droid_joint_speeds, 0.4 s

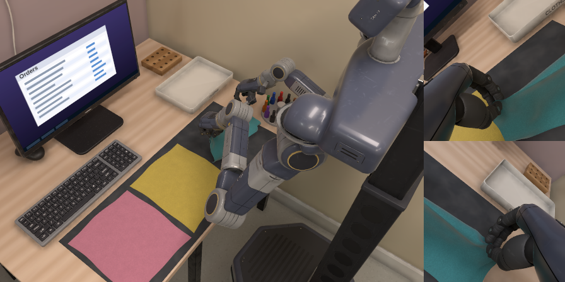R joints -22 1 24 107 8 -72 -8, 455 -174 815, -1 6 -100, 99 13 0, 0, tips 15 44 122, 24 57 124, 6 57 124, -10 43 56, -22 42 51. L joints 33 29 -86 100 2 -76 56, 450 19 816, -1 -6 -100, -100 7 0, 0, tips 16 -47 121, 24 -58 125, 7 -57 124, -10 -43 56, -22 -42 51. Torso joints 590. Base. Camera -96 795 1843, 39 -54 -74, -79 -62 4

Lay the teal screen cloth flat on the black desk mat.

[0.02, 0.11, 0.00, -0.24, -0.02, 0.14, -0.05, 1.00, 0.000, 0.000, 0.000, 0.000, 0.000, 0.000, 0.000, 0.000, 0.000, 0.000, 0.000, 0.000, 0.000, 0.000, 0.000, -0.08, 0.03, 0.07, -0.23, 0.03, 0.19, -0.01, 1.00, 0.000, 0.000, 0.000, 0.000, 0.000, 0.000, 0.000, 0.000, 0.000, 0.000, 0.000, 0.000, 0.000, 0.000, 0.000, 0.000, 0.000, 0.000, 0.000]
